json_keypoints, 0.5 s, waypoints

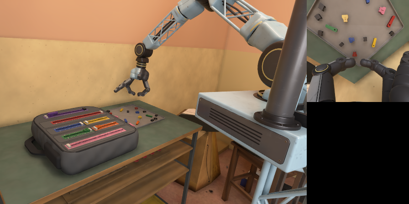R 838 166 825, 4 9 -100, 46 88 9, 11, tips 0 -18 158, 30 124 157, 0 16 160, -30 125 157. Base. Camera -307 629 1184, 85 -44 -30, -43 -90 9
{"arm": {"points": [833.5, 155.6, 944.9, 830.9, 152.2, 823.9, 845.3, 179.8, 826.9], "thumb": [0.0, -18.3, 157.9], "index": [30.3, 124.4, 157.3], "middle": [0.0, 16.2, 160.4], "ring": [-30.3, 124.6, 156.9]}, "base": [0.0, 0.0, 0.000]}

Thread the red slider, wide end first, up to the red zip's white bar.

{"arm": {"points": [851.4, 140.9, 883.0, 850.0, 136.3, 762.0, 863.7, 164.9, 765.0], "thumb": [0.0, -19.1, 158.5], "index": [30.3, 123.8, 157.8], "middle": [0.0, 16.1, 160.3], "ring": [-30.3, 124.6, 156.8]}, "base": [0.2, 0.0, 0.000]}
